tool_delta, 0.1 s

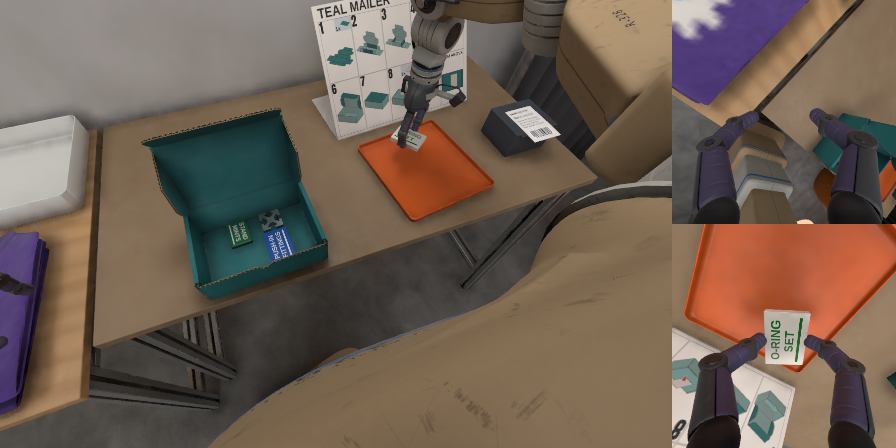R 174 505 569, 0 100 1, -55 1 -83, 42, tips 0 -28 145, 0 31 146. L -460 442 126, -5 91 41, 34 -37 86, 60, tips 0 39 146, 0 -38 146. Base. Head -34 57. Camera 589, 0 84 54, 100 0 0

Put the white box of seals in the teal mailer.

R501515473502502472485t500528489i500458481 L500500500500500500499t500500500i500500500 B500500500
